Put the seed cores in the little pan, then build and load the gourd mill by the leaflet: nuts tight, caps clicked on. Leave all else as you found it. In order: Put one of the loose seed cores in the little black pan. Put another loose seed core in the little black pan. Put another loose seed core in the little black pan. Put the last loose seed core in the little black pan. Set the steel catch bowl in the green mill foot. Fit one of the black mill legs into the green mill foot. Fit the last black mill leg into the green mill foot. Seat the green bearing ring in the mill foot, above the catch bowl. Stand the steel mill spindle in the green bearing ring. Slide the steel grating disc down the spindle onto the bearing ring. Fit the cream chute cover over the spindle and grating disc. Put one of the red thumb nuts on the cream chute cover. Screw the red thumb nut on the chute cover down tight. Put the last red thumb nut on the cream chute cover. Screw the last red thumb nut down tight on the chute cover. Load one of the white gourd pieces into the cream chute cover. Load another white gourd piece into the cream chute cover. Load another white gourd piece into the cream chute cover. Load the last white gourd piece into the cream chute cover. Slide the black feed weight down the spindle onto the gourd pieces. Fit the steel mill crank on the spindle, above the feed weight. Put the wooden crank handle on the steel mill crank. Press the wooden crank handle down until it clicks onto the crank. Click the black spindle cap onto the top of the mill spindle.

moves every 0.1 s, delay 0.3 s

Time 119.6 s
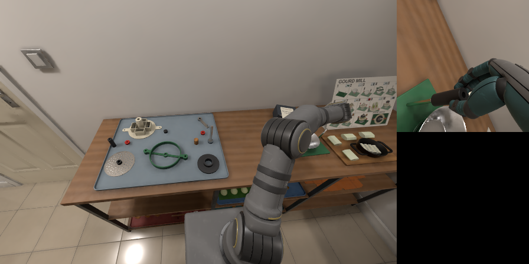C547 R613627378519597512465495593014t512526604i520554605m505552605e550568310 E494547

R500503500
hold
hold
R500500500
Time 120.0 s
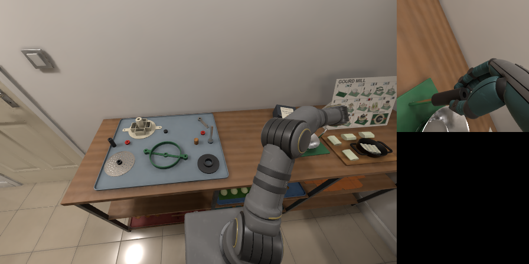C547 R613629378519597512465495593014t512526604i520553605m505552605e551568310 E494547

R500498500
R500499499
hold
R499501498
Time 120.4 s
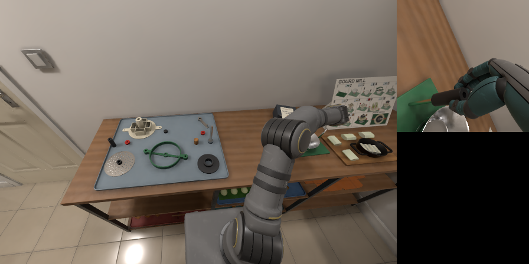C547 R613629378519597512465495593014t512526604i520553605m505552605e551568310 E494547

Re498502502
R499502499
R500502500
R501502501
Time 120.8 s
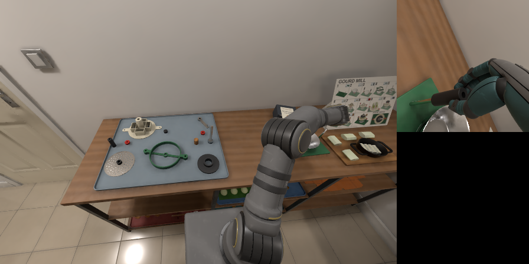C547 R613629377519597512465496593014t513526604i520553605m505552605e550568310 E494547

hold
hold
hold
R500500501499500501500
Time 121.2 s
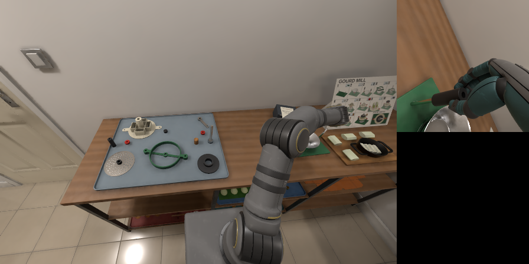C547 R613629377519597512465496593014t513526604i520554605m505552605e550568310 E494547

R500503502498500501500
R500512502
R500522501
R500531501
R500534501
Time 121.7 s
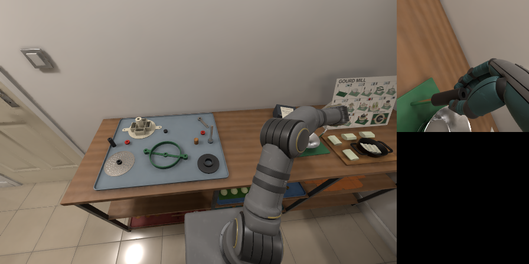C547 R613630378519598511465496593014t513526604i520553605m505552605e550569311 E494547

R500534500
R500532500
R500527500
R500521500
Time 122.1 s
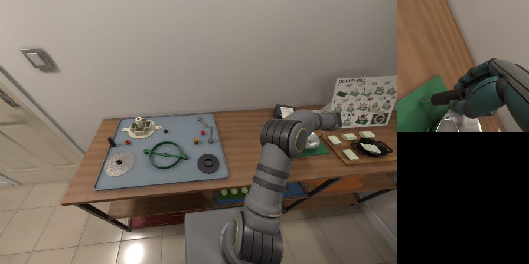C547 R613639378518598510465497593014t513526604i520553605m505552605e552572313 E494547

R500512500
hold
Rt500512496m500496499
hold
